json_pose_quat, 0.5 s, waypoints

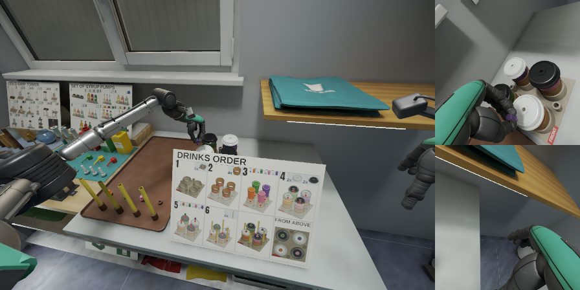R 426 -284 295, 0 0 -100, 89 -46 0, 96, tips 15 -12 123, 21 106 124, 4 106 125, -13 107 122, -28 104 102. L 616 258 188, -3 2 -100, -89 45 4, 4, tips 16 -38 124, 24 -56 125, 6 -57 125, -10 -42 56, -22 -42 51. Base. Camera 124 24 552, 77 23 -59, 27 -96 -2
{"right": {"position": [0.426, -0.284, 0.295], "rotation": [0.002, 0.853, 0.522, 0.000], "gripper": 0.096, "thumb": [0.015, -0.012, 0.123], "index": [0.021, 0.106, 0.124], "middle": [0.004, 0.106, 0.125], "ring": [-0.013, 0.107, 0.122], "little": [-0.028, 0.104, 0.102]}, "left": {"position": [0.616, 0.258, 0.188], "rotation": [0.008, 0.523, -0.852, -0.019], "gripper": 0.004, "thumb": [0.016, -0.038, 0.124], "index": [0.024, -0.056, 0.125], "middle": [0.006, -0.057, 0.125], "ring": [-0.010, -0.042, 0.056], "little": [-0.022, -0.042, 0.051]}, "base": [0.000, 0.000, 0.000]}

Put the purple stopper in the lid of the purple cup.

{"right": {"rotation": [0.001, 0.853, 0.522, 0.001]}, "left": {"position": [0.713, 0.175, 0.180], "rotation": [0.003, 0.643, -0.765, 0.000], "gripper": 0.000, "thumb": [0.017, -0.048, 0.121], "index": [0.023, -0.051, 0.123], "middle": [0.006, -0.051, 0.122], "ring": [-0.010, -0.043, 0.056]}}
